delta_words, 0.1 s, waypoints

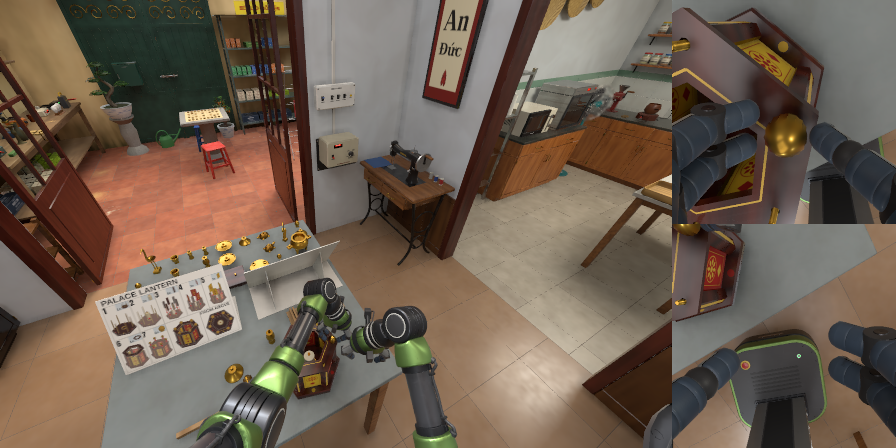R 80 745 353, 0 99 17, 100 0 2, 53, tips 0 -36 145, 12 35 146, -12 34 146. L -12 855 469, -15 99 4, 95 15 -27, 30, tips 0 24 145, 12 -23 146, -12 -24 147. Base. Head -6 38. Camera 1841, 0 62 79, 100 0 0

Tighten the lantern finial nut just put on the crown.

R left 1 tipaway 0 close 1i500500500m500500500 L ccw 18 tipright 1 close 1t500499500i500500500m500500499 B500501500
